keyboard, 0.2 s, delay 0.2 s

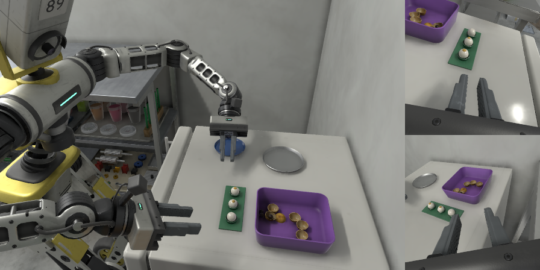R -38 479 411, 86 43 29, 35 -7 -93, 38. L 55 564 711, -9 52 -85, -100 -1 10, 17. Base. Camera 1467, -2 56 83, 100 3 0

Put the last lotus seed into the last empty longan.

L> a2 f4 w46 i4 q3
